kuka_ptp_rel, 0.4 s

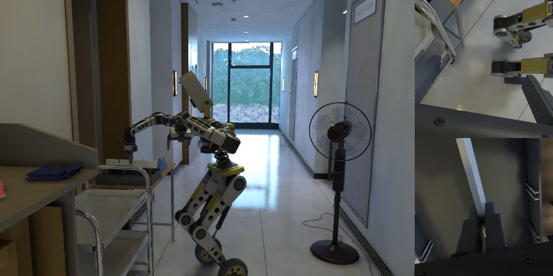R joints 103 59 -115 96 95 -76 68, 458 -322 797, 0 0 -100, -53 -85 0, 6. L joints 75 73 -50 126 124 -89 -40, 309 190 974, -7 -54 -84, -99 14 -1, 99. Torso joints 291. Base. Camera 970 1934 1312, -43 -89 -15, -90 43 0

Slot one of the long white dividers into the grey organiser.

R: PTP_REL {A1 -1.19, A2 -0.30, A3 -0.18, A4 -0.12, A5 -0.64, A6 1.17, A7 0.33}
R: GRIP(0.0)
